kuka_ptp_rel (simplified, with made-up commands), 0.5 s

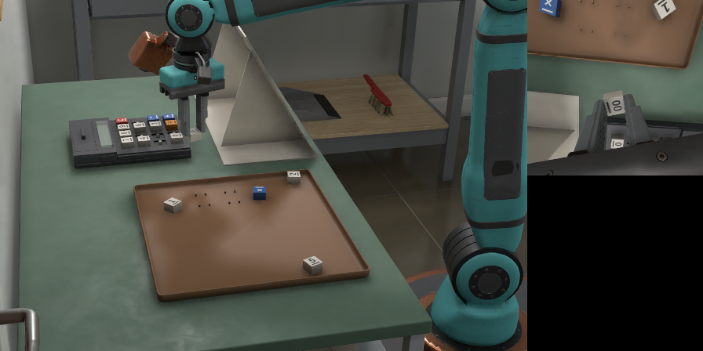R joints 13 -1 104 1 77 57, 627 -124 108, 0 1 -100, 94 35 0, 22. Base. Camera 822 1364 791, -19 -86 -46, -98 21 2

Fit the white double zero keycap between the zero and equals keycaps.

PTP_REL {A1 8.85, A2 4.56, A3 -4.29, A4 0.07, A5 -0.32, A6 4.37}
GRIP(0.0)
